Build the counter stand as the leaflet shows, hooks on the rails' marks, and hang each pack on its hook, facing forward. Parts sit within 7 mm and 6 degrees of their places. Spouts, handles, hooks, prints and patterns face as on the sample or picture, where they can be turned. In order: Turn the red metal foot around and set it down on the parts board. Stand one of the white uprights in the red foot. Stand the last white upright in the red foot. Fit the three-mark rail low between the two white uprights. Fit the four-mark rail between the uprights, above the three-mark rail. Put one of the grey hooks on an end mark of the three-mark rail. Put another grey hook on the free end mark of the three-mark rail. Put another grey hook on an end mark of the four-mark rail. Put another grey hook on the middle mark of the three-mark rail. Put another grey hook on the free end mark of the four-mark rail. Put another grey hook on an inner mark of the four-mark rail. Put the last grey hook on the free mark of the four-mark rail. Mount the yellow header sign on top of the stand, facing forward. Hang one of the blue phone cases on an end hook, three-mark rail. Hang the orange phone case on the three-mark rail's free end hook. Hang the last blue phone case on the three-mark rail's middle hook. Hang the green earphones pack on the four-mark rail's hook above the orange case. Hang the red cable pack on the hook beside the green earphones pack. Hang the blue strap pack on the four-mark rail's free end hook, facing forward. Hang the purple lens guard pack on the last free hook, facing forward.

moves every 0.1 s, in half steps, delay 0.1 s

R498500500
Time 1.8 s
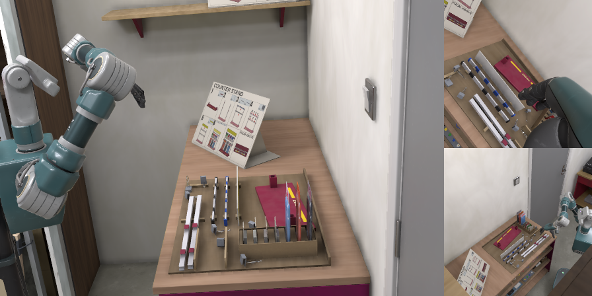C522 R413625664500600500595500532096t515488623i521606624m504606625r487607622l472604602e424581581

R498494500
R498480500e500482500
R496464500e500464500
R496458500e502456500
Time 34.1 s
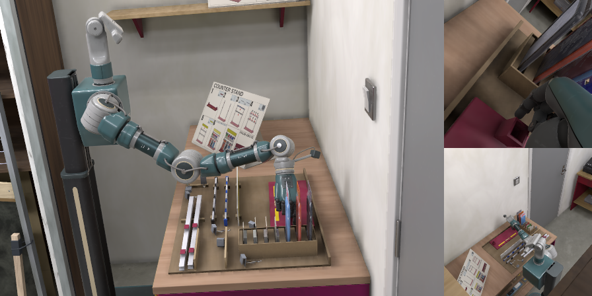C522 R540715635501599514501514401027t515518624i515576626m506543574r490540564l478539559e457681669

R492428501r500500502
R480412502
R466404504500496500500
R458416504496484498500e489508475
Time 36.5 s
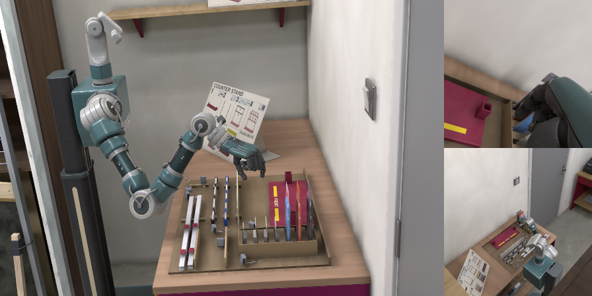C522 R509681642521598494594478474027t515518624i515576626m506543574r490540566l479539560e425702646

R475492507497466490500
R481492506497474492500
R486494503500482496500
R492496503500490498500
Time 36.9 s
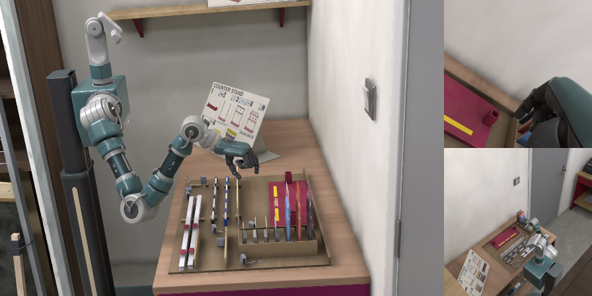C522 R505679643528596497596472495027t515518624i515576626m506543574r490540566l479539560e418703643

R496498502
hold
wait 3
R500500502
hold
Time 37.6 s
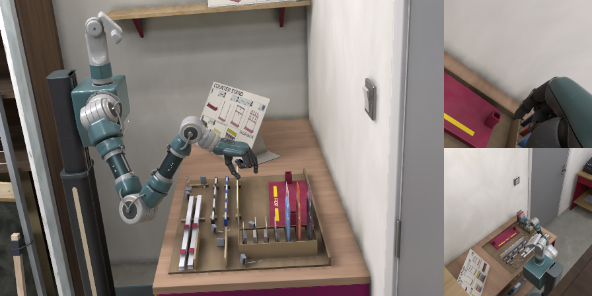C522 R505679643528596498596472498027t515518624i515576626m506543574r490540566l479539560e417703643

R498500502
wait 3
R501500506 B500500498
R505500510500498500500 B500500496
R507498513500496500500 B500501493
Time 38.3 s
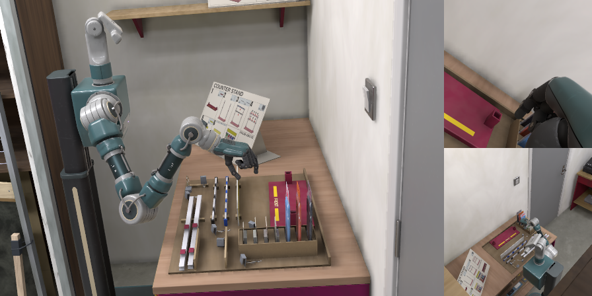C522 R505680643528596498596472498027t515518624i515576626m506543574r490540566l479539560e417703643

R510496515500496500500 B500502490
R514498521500496500500 B500503487
R519498524500494500500 B500504485
R521498528500492500500 B499504483
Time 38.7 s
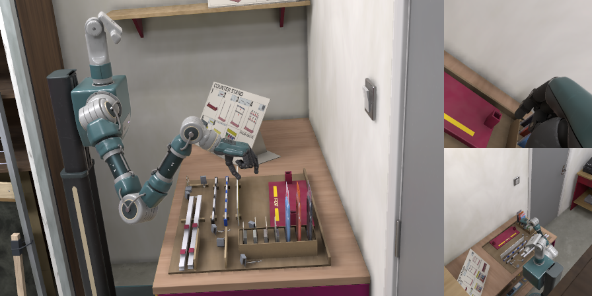C522 R506680643528596498596472498027t515518624i515576626m506543574r490540566l479539560e417703643

R521498530500492500500 B499504481
R521500532500492500500 B499504479
R526498533500492498500 B500505477
R528498535500490498500 B500505476
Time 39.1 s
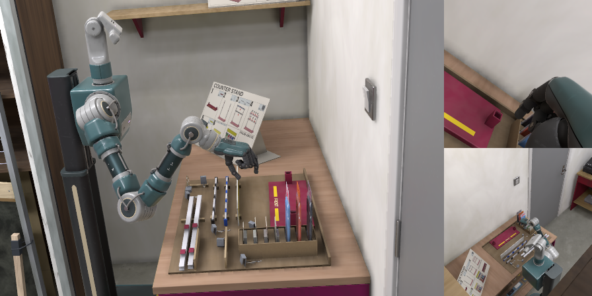C522 R505680643528596498596472498027t515518624i515576626m506543574r490540566l479539560e416702644

R528498537500490500500 B500506476
R528498537500490500500 B499505476
R528498537500490500500 B499505476
R526498535500490498500 B499505477
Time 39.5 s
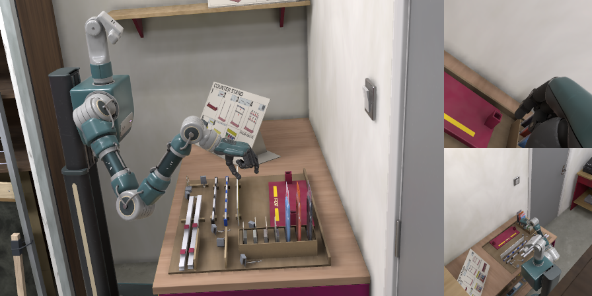C522 R506680643528596498596472498027t515518624i515576626m506543574r490540566l479539560e415701645

R526498533500490498500 B500505478
R526498533500492500500 B500505479
R523498532500492500500 B500504480
R521498528500494500500 B499504482
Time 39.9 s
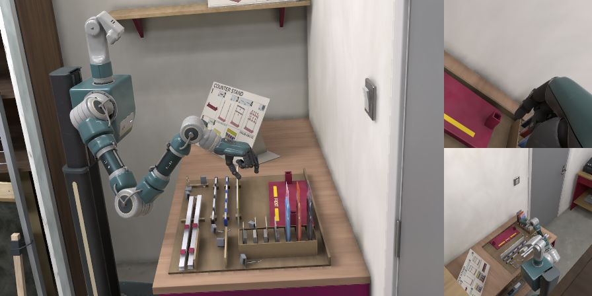C522 R506680643528596498596472498027t515518624i515576626m506543574r490540566l479539560e414700646

R517498524500494500500 B499504484
R514498521500494500500 B500503486
R512498519 B500502489
R509500513500496498500 B500502492
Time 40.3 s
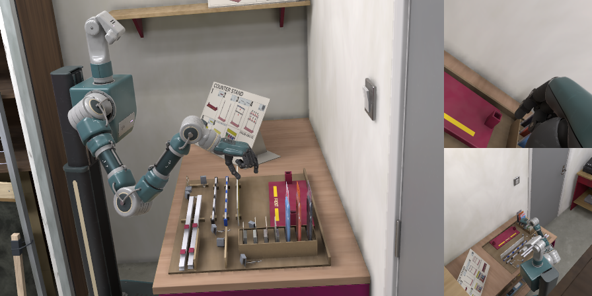C522 R505679643528596498596472498027t515518624i515576626m506543574r490540566l479539560e413699647

R505500510 B500501495
hold
hold
hold
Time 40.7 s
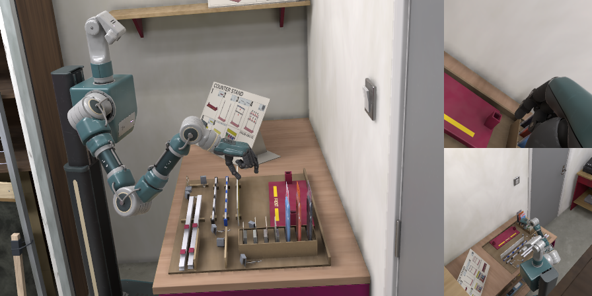C522 R505680643529596498596471498027t515518624i515576626m506543574r490540566l479539560e412699648

Ri500501500m500500501
Rt499494501i501508501m499501510r500499504
Rt499483501i503519501m498510530r500501523l502496510
Rt500478500i505522500m498538546r498525549l499507535
Rt500476498i505518498m498553540r497551550l495537547
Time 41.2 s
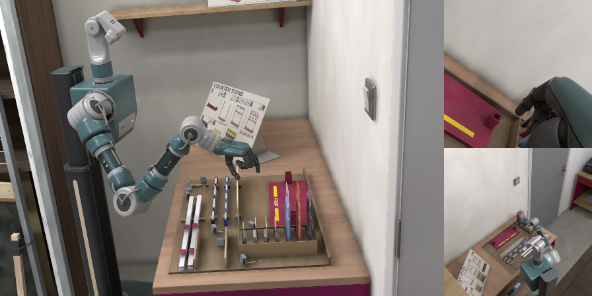C522 R505680643529596498596471498038t515512625i516585627m506544587r490538573l479538562e412699648

Ri503512497m500547519r497562530l490564531
Rt500492498m500529503r500544507l493552510
Rm500514499l498528495
Rr501508498l501510496
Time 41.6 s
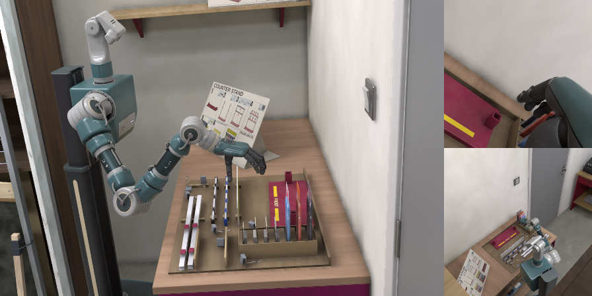C522 R505680643529596498596471498096t515489623i521602625m504599626r487599623l471593608e412699648

Rr500503499l501506496
R496500504t500508501i500498500m500496500r500498500l500496502
R483508506500500502500t500514501i500492500m500490500r500491500l500494503
R465516510501500506500t500516501i500491500m500488500r500488500
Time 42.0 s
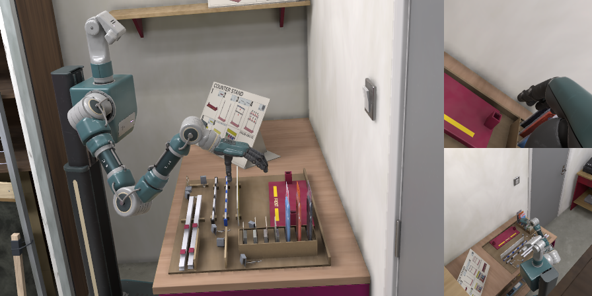C522 R505680643529596498596471498096t515490623i521602625m504605625r488606622l472602604e412699648

R443528512501500510500t500513500i500493499m500488500r500489500l501494502
R427538516501500512500t500513500i500492499m500488500r500488500l500492502
R415544517501500514500t500514500i500489500m500488500r500488500l500488501
R412546519501500514500t500514500i500488500m500488500r500489500l499490500
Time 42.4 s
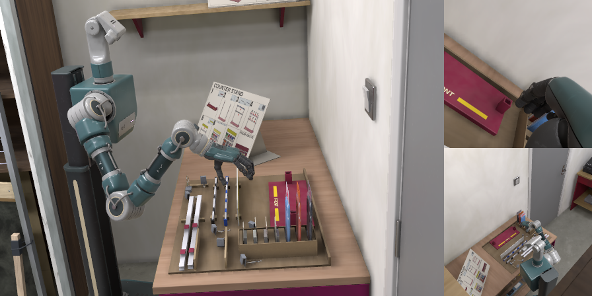C522 R495685645523597499597477498067t515508624i521591625m504590625r488591622l473589609e404703647

R410548520504500516500t500511500i501488500m500488500r500488500
R410548520504500516500t500507500i500488500m500488500r500488500l500492499
R410548520502500516500t500501500i500495500m500495500r500493500l500496500e423524516
R411548517502498516500t500502500i500495500m500495500r500495500l500495500e422522520
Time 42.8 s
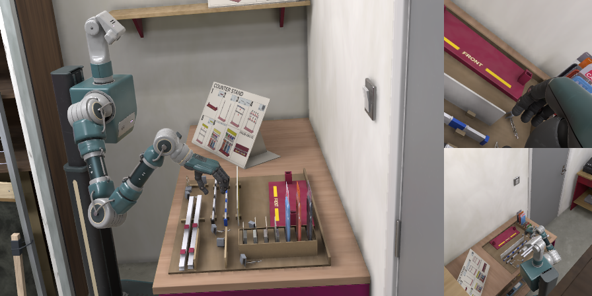C522 R476695648513599501599487497037t515523624i521575625m504574625r488576622l472577609e388709648

R415546517501498514500t500502500m500499500r500497500l500497500e422518518
R421542516501500514500t501512498i500493499m500497499
R439532515501500512500t500501500i500498500m500499500
R459522510t500498500
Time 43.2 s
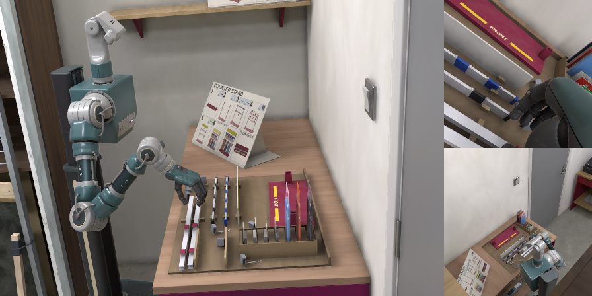C522 R458705651503600502600497498028t515526624i521569625m504570625r488570622l472572609e372713652

R481510506500500504500
Ri500501500
R500498502
hold
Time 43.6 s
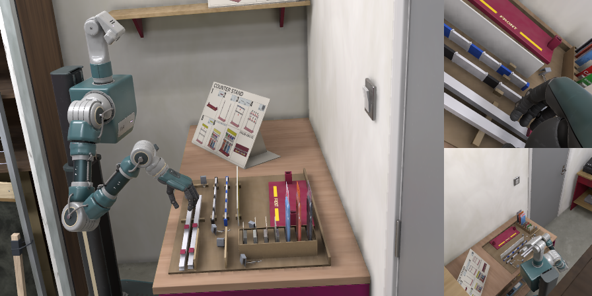C522 R452708652500600503600500498030t515525624i521569625m504570625r488570622l472572609e367713653

hold
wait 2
R500516504
R500532504502500498500
R500540504
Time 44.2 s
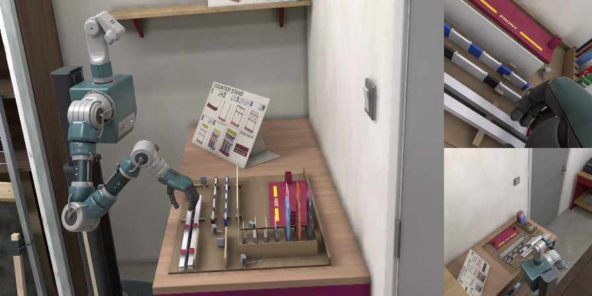C522 R452709652500600503600500498030t515525624i521569625m504570625r488570622l472572609e366713654

R500540504
R502536504
R500528502
R494514501
